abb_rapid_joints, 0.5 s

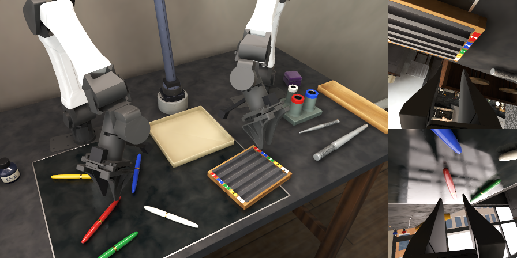R joints 20 -6 131 36 124 60, 349 -261 48, 45 -43 -78, 70 71 2, 32. L joints 42 -9 132 27 125 53, 339 146 67, 69 16 -71, -32 94 -9, 32. Camera 876 -250 645, -72 27 -64, 35 94 -1
T_ROB_R: MoveAbsJ [20.3,-6.2,130.7,36.3,124.0,59.5], vmax, fine, tool0;
T_ROB_R: g_MoveTo 32.0;
T_ROB_L: MoveAbsJ [41.6,-8.7,131.8,27.2,125.4,52.8], vmax, fine, tool0;
T_ROB_L: g_MoveTo 32.0;

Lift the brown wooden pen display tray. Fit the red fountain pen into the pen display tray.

T_ROB_R: MoveAbsJ [17.9,-3.3,131.2,32.3,124.0,58.1], vmax, fine, tool0;
T_ROB_L: MoveAbsJ [38.2,-4.9,132.1,24.3,123.8,47.1], vmax, fine, tool0;
